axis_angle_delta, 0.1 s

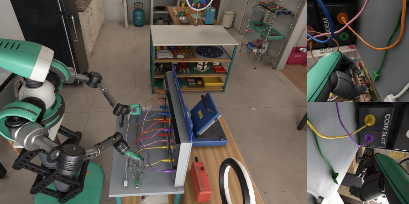R 533 -266 846, 4 -76 -64, 100 6 0, 13, tips 15 27 125, 15 66 125, 6 43 74, -10 40 67, -22 39 60. L 528 253 836, 4 77 -64, -100 6 1, 13, tips 15 -27 125, 15 -66 126, 6 -43 74, -10 -40 66, -21 -39 60. Base. Camera 566 -889 1840, 5 78 -62, 100 -6 2

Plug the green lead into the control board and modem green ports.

right position: -0.1 -0.3 -2.1; rotation: 0.00 0.01 -1.00 2.5; thumb: 0.0 0.0 0.0; index: 0.0 0.0 0.0; middle: 0.0 0.0 -0.1; ring: 0.0 0.0 0.0; little: 0.0 0.0 0.0
left position: 0.1 0.0 -1.3; rotation: 0.00 0.00 1.00 3.0; gripper: 1.3; thumb: 0.0 0.0 0.0; index: 0.0 0.0 0.0; middle: 0.0 0.0 0.0; ring: 0.0 0.0 0.0; little: 0.0 0.0 0.0
base: 0.0 0.0 0.0
